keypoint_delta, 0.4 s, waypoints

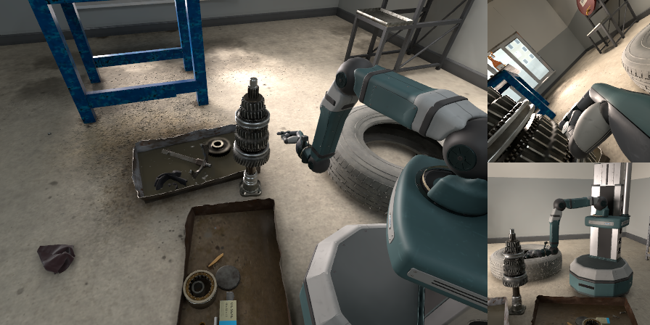R 155 702 953, -86 12 49, 50 9 86, 0, tips 21 43 80, 18 44 123, 6 44 75. Camera 1083, 0 67 74, 100 -1 0

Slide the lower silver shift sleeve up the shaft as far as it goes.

R504586497501500501502500501t500500500i499502501m500500500
